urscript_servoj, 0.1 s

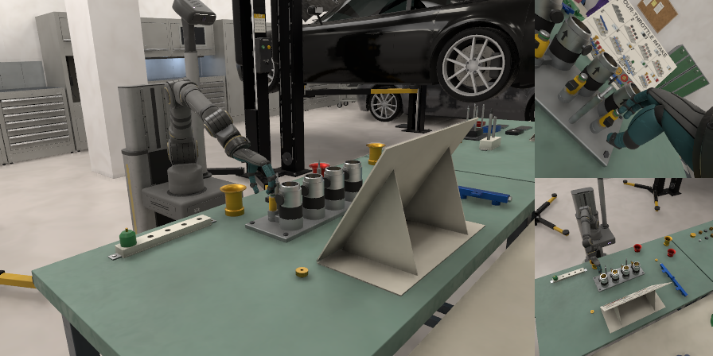R joints 35 27 19 83 21 26 -39, 622 -142 94, 22 -1 -98, 97 4 22, 38, tips 12 14 104, 18 65 105, 4 64 105. Torso joints 430. Base. Camera 1360 -859 419, -68 68 -28, 71 70 -4
servoj([0.6051, 0.4640, 0.3274, 1.4555, 0.3617, 0.4539, -0.6803])
rq_move(135)
set_thumb([0.012, 0.014, 0.104])
set_index([0.018, 0.065, 0.105])
set_middle([0.004, 0.064, 0.105])
set_torso([0.430])
set_base([0.000, 0.000, 0.0000])

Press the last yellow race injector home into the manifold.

servoj([0.6063, 0.4816, 0.3311, 1.4684, 0.3616, 0.4341, -0.6914])
rq_move(138)
set_thumb([0.013, 0.014, 0.104])
set_index([0.017, 0.064, 0.105])
set_base([0.000, 0.000, -0.0001])
